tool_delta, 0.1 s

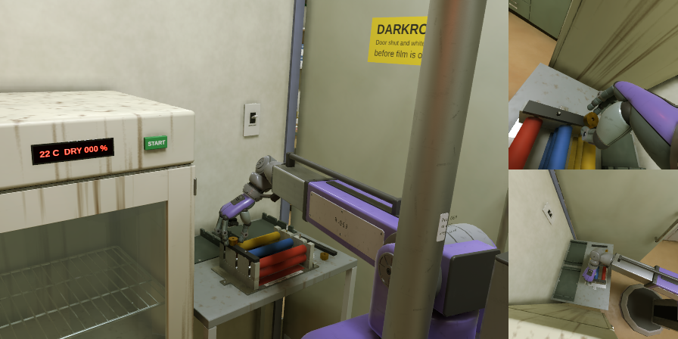R -36 540 1188, 1 100 1, -94 1 -35, 32, tips 15 23 122, 24 71 123, 6 71 123, -8 31 78, -18 32 70. Base. Camera 652, 1 26 96, 100 -5 0

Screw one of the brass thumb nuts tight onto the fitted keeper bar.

R499499499499501440499t500500500i500500500m500500500r500500500l500500500 B500500500
